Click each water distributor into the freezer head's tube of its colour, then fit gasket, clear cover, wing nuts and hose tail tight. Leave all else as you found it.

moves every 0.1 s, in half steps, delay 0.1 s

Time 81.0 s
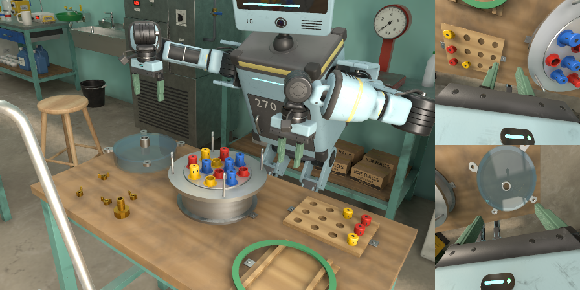C525 R435607576500600500421500561110e429579648 L548623481500600499421500561037e624584478

L594552490
L592552490
L592552490
L591552492
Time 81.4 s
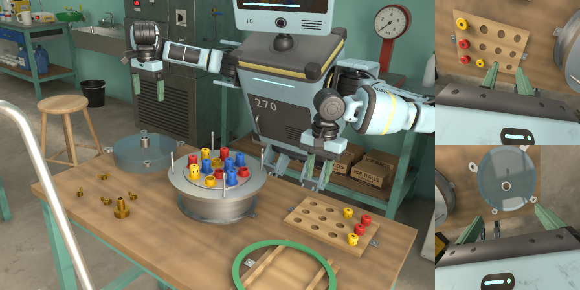C525 R435607576500600500421500561110e429579648 L569634479500600499421500561037e646589485

L587550492
L571546494
L552542496
L528538497
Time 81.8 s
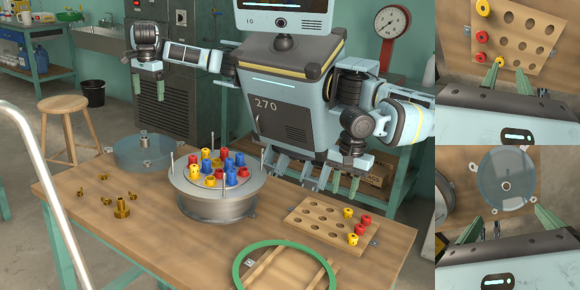C525 R435607576500600500421500561110e429579648 L587645478500600500421500561037e662592495

L513534498
L505522497
hold
hold
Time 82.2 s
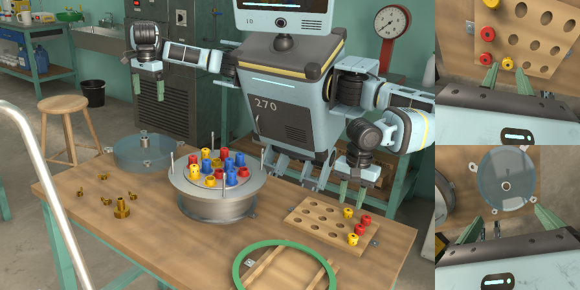C525 R435607576500600500421500561110e429579648 L591652477500600500421500561037e666593498

hold
hold
L497514501
L496530501
L498536499
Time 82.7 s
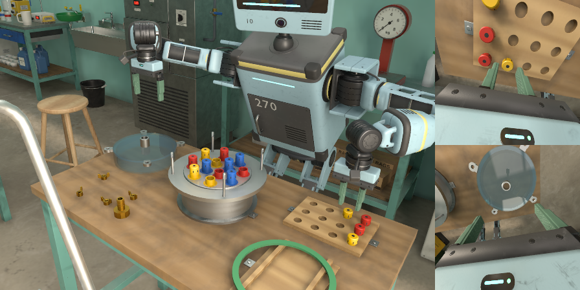C525 R435607576500600500421500561110e429579648 L591654478500600500421500561037e665594498

L500532500
L502518501
L500506500
hold
